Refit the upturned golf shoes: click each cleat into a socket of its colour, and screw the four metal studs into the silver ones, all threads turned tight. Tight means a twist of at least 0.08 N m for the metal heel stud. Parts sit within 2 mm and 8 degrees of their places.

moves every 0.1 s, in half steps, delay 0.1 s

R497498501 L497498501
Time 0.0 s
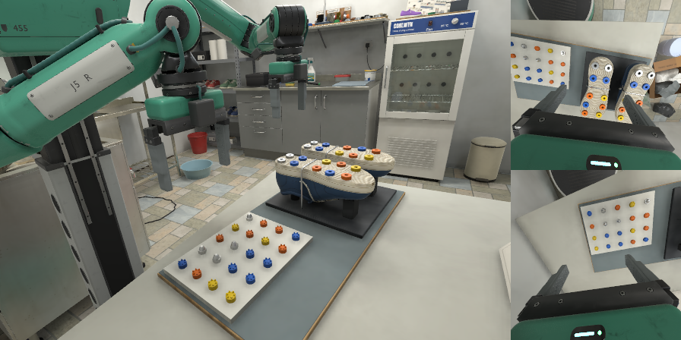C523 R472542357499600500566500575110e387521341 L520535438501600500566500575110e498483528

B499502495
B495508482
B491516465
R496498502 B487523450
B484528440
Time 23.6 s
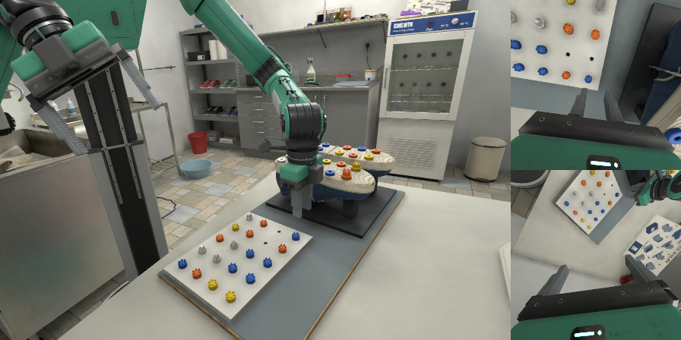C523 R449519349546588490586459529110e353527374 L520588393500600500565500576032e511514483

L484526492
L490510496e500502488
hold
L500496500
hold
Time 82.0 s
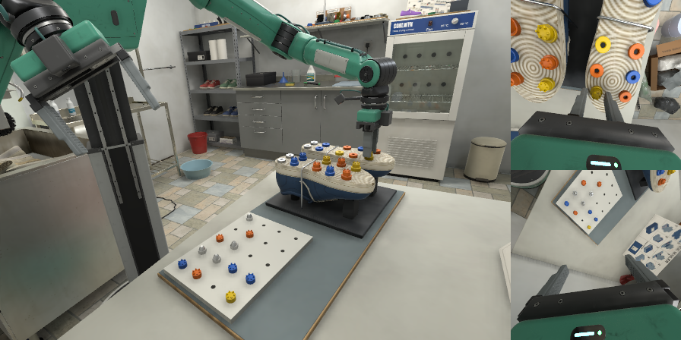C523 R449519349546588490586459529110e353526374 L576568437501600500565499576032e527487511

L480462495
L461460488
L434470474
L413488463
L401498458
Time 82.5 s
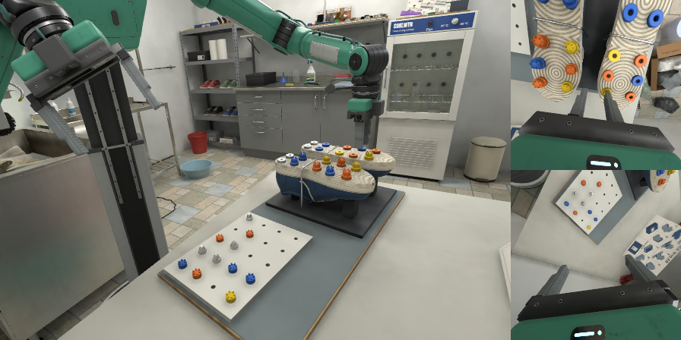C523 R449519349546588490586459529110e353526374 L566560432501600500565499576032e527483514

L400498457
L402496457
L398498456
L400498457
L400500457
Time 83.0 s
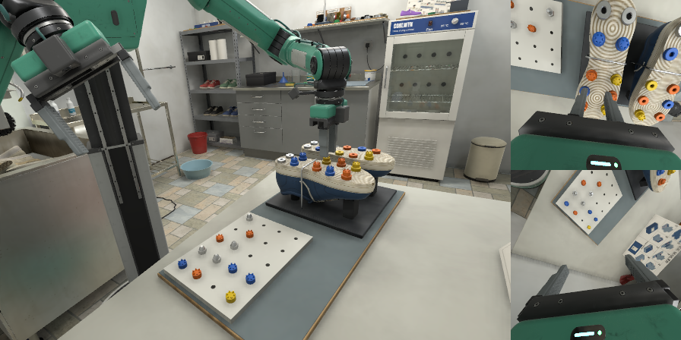C523 R449519349546588490586459529110e353526374 L540560420501600500565499576032e524491511

L402510457
L404524458
L411542462
L420558465
L424568467
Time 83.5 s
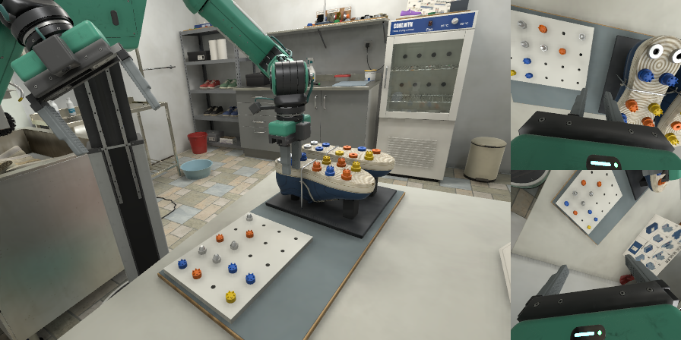C523 R449519349546588490586459529110e353526374 L515567409501600499565500576032e517504502

L426572468
L427572470500500500500
L428570468
L433564471
L442554476
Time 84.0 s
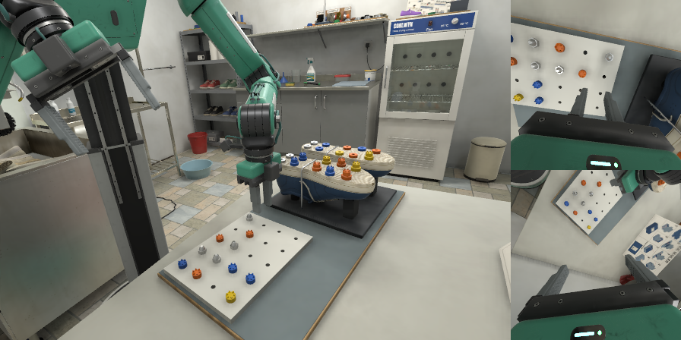C523 R449519349546588490586459529110e353526374 L496587400500600500565500576032e504518492

L458538484
L474522489
L488510497
L496502500
hold
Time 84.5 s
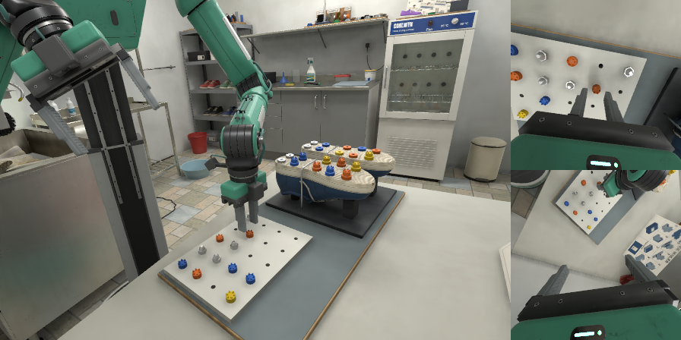C523 R449519349546588490586459529110e353526374 L488595396501600500565500576032e497523487

hold
hold
hold
L499498502
L501498503
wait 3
L498514499
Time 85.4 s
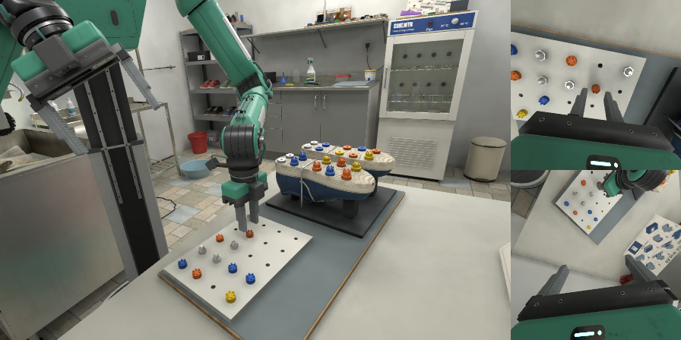C523 R449519349546588490586459529110e353526374 L488595397500600499565500576032e497523487

L498530499
L497530501
L499522502
L499510502
hold
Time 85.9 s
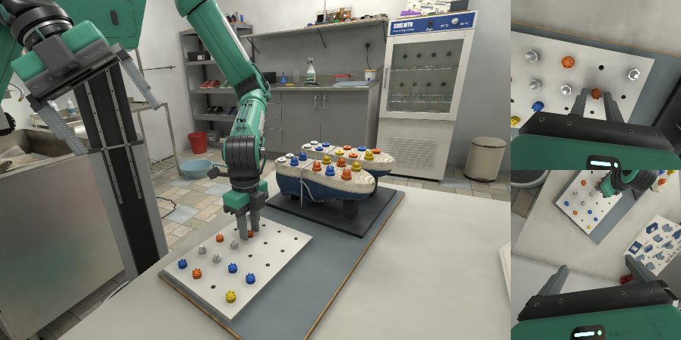C523 R449519349546588490586459529110e353526374 L489601396500600499565500576032e495524486

L497498501
hold
L497498501500500500468
hold
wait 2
L499496502
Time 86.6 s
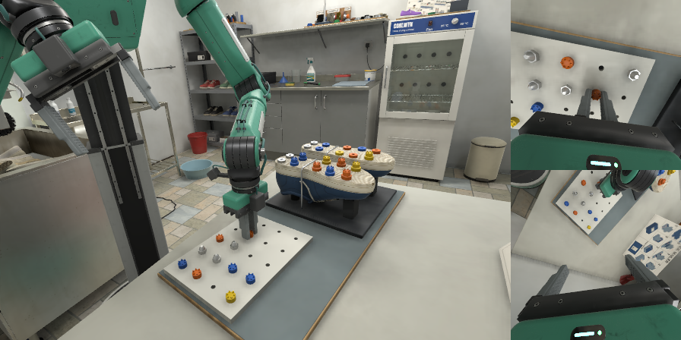C523 R449519349546588490586459529110e353526374 L488601396500600500565500576017e495524486

L499486502
L499470502
L506446506
L517426510
L536416522
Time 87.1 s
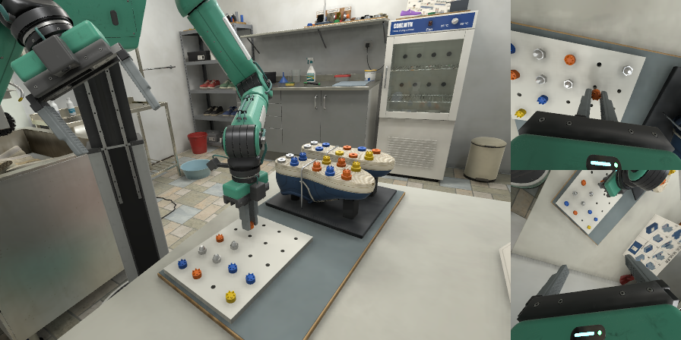C523 R449519349546588490586459529110e353526374 L490593397501600499565500576017e497523488

L553416532
L564418537e556454534
L568420539
L569420537
L568424539
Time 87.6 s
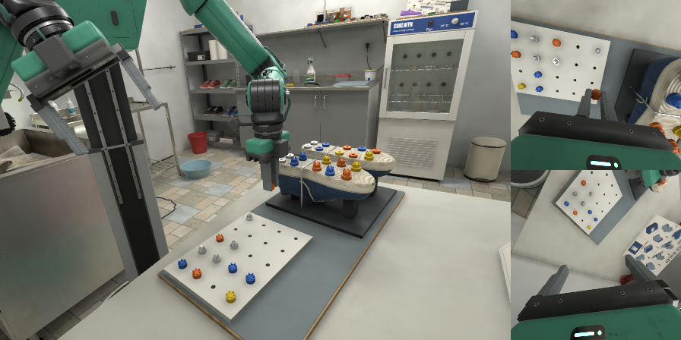C523 R450519349546588490586459529110e353527374 L506571406500600499565500576017e510512497

L573434542
L581446545
L586466548
L594484550
L595494551
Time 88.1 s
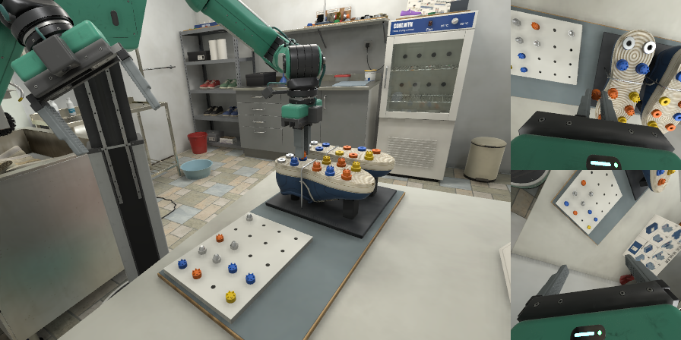C523 R449519349546588490586459529110e353527374 L528557417500600499565500576017e521497509

L595498551
L594498553
L594498553
L594498553
L592498552
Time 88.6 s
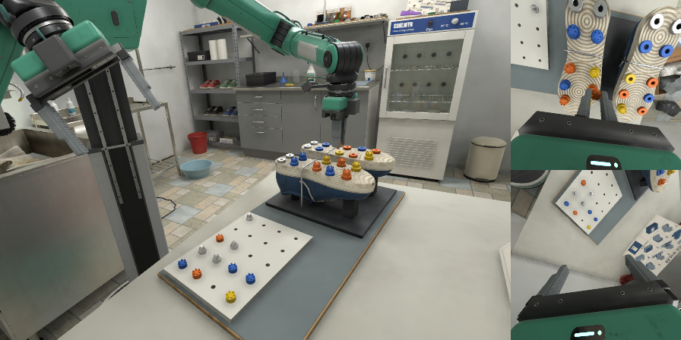C523 R449519349546588490586459529110e353527374 L554558431500600500565500576017e526483517

L594498553
L595496551
L587496549
L575496541498500499500
L554498531
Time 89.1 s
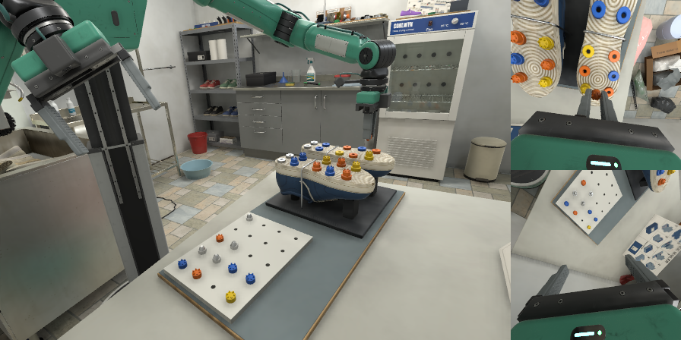C523 R450519349546588490586459529110e353527374 L579558445500600500565500576017e529477519

L531496519
L511496509
hold
L497498501
hold
L497500501
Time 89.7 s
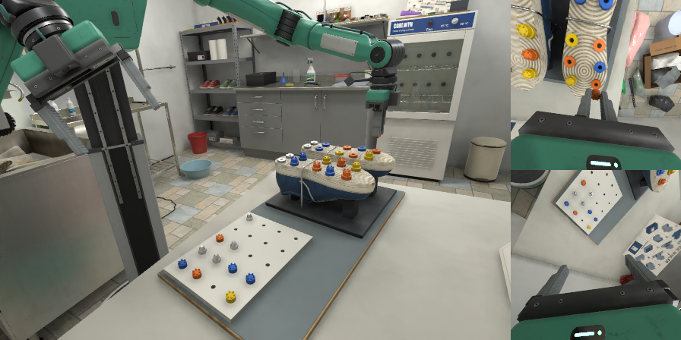C523 R449519349546588490586459529110e353527374 L586558448501600500565500576017e529476518

L497516501
L497534501
L497540501
L497532501501500498500
L497524501
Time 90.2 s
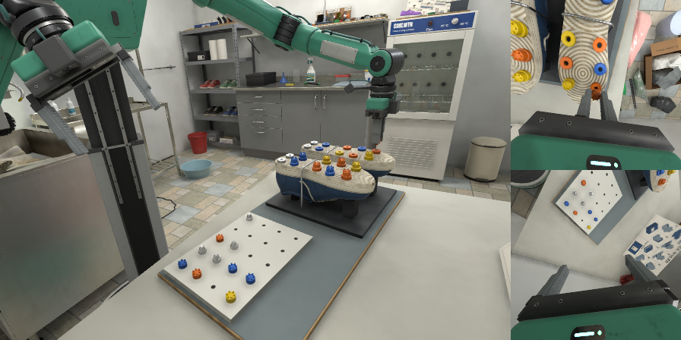C523 R449519349546588490586459529110e353527374 L586564448501600500565500576017e528481516

L497520501
L497524501
L497530501
L497532501
hold
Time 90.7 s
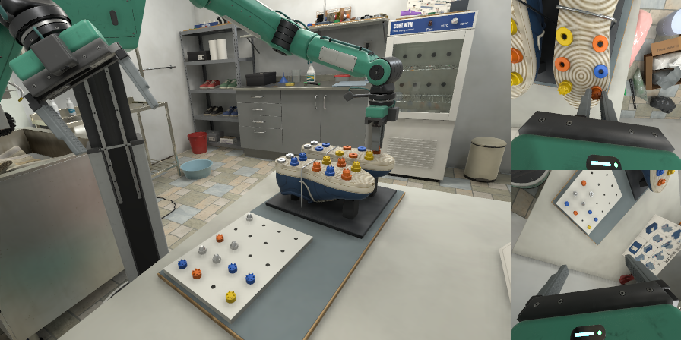C523 R449519349546588490586458529110e353526374 L586568448502600500565499576017e527484514

hold
hold
L496510502
L496496502
L496494502
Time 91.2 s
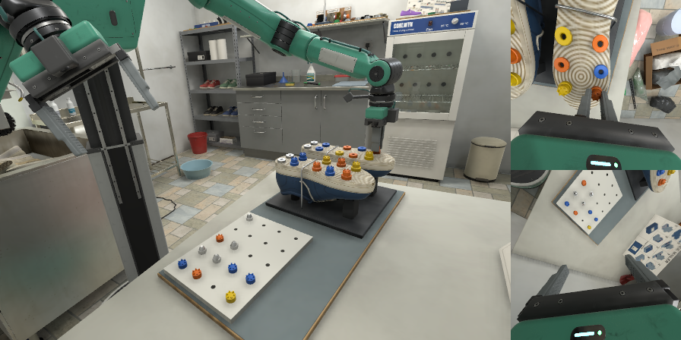C523 R449519349546588490586458529110e353527374 L586569448502600500565499576017e527484513

hold
L497494501
hold
L497494501500500500515
hold
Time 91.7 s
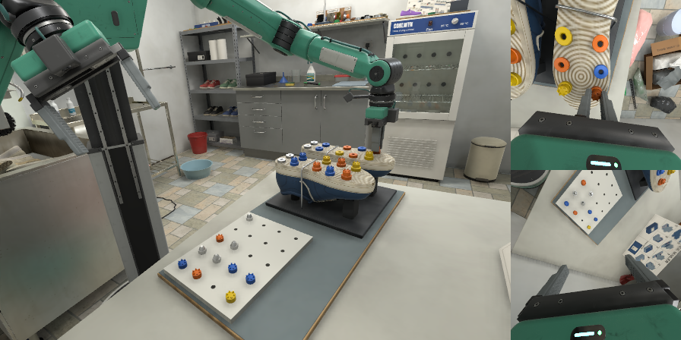C523 R449519349546588490586459529110e353527374 L586569448501600500565499576017e527484514

hold
hold
L496496502
L497484501
L494472499
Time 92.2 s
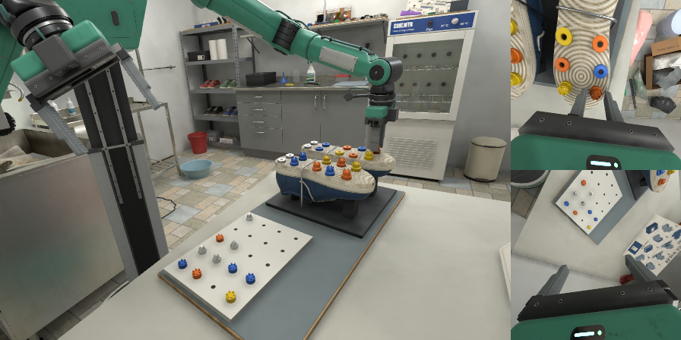C523 R449519349546588490586459529110e353527374 L586568448501600500565499576032e527483515

L478462494
L457458486
L431470472
L409488461
L398498456
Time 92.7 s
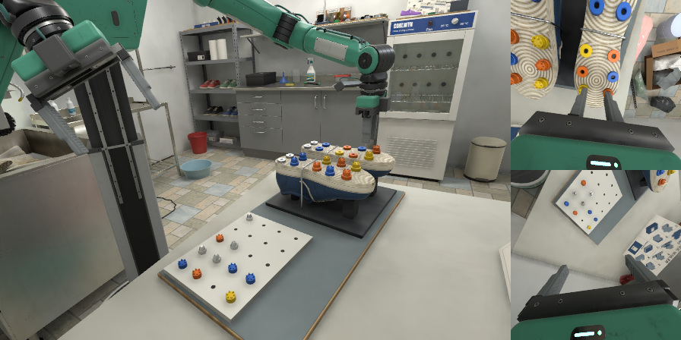C523 R449519349546588490586459529110e353527374 L575560443502600500565499576032e528478519

L398498456
L396498455
L394498454
L397498453
L396498455
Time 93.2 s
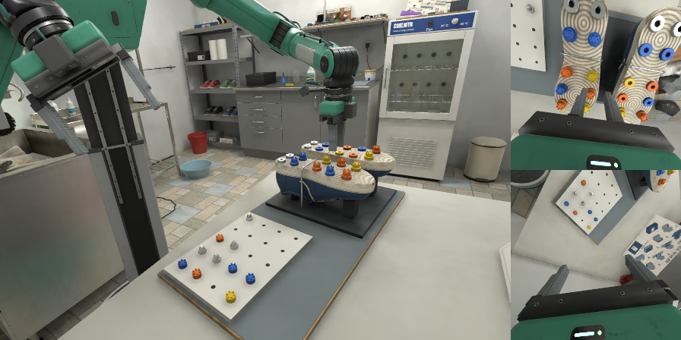C523 R449519349546588490586459529110e353527374 L548560431502600500565499576032e525483519

L397496453
L397498453502500501500
L399506455
L399514455
L402530457
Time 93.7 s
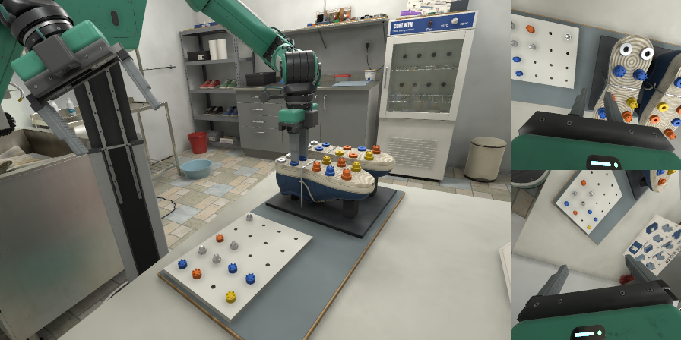C523 R449519349546588490586459529110e353527374 L521561418501600500565499576032e520496511

L407546460
L411554462
L414558461
L414560461
L414560461
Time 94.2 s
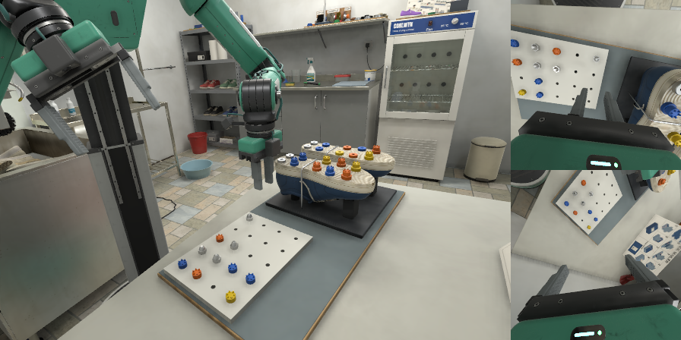C523 R449519349546588490586459529110e353527374 L497575407501600500565499576032e509513499

L415558462
L417558463498500499500
L420556465
L430546469
L450532479
